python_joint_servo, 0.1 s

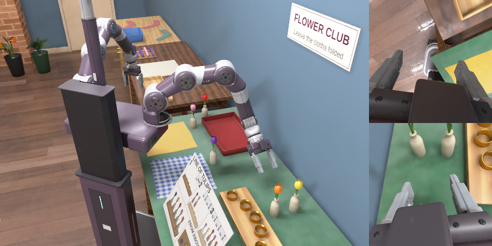R joints 66 55 17 89 85 -42 -27, 123 -689 125, -48 -55 -69, -76 65 1, 66. L joints 3 41 5 94 0 40 -3, 504 210 215, 0 0 -100, 0 -100 0, 94. Torso joints 793. Base. Camera -1036 -812 1074, 77 35 -53, 39 -92 -3
right.servo_j([1.150, 0.955, 0.301, 1.550, 1.475, -0.726, -0.475])
right.gripper.move(0.066)
left.servo_j([0.050, 0.716, 0.079, 1.643, 0.001, 0.705, -0.051])
left.gripper.move(0.094)
torso.move(0.793)
base.move(0.000, 0.000, 0.000)

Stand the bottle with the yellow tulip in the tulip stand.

right.servo_j([1.229, 1.101, 0.222, 1.381, 1.524, -0.697, -0.605])
